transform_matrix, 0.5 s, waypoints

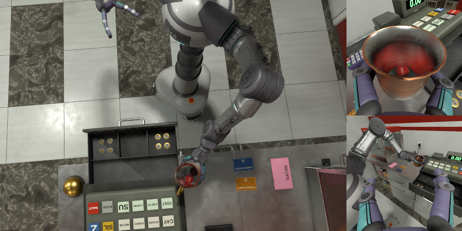R 252 -90 411, 16 97 -18, 99 -15 5, 83, tips 0 -50 96, 8 49 97, -8 49 97. L 451 340 207, 89 18 -42, 8 -96 -26, 68, tips 0 39 97, 8 -40 97, -8 -41 97. Camera 443 260 1039, -13 -11 -99, -65 76 0
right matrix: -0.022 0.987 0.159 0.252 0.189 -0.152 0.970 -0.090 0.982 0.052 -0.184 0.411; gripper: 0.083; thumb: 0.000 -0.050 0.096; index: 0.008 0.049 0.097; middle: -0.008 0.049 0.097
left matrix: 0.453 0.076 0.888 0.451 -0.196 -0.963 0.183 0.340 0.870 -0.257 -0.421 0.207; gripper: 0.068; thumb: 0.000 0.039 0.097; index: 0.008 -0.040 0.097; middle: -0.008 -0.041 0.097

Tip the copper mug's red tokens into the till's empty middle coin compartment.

right matrix: -0.023 0.987 0.160 0.252 0.190 -0.153 0.970 -0.090 0.982 0.052 -0.184 0.411
left matrix: 0.391 -0.199 0.899 0.473 -0.530 -0.847 0.044 0.271 0.752 -0.494 -0.437 0.224; gripper: 0.053; thumb: 0.000 0.002 0.090; index: 0.008 -0.008 0.094; middle: -0.008 -0.007 0.094
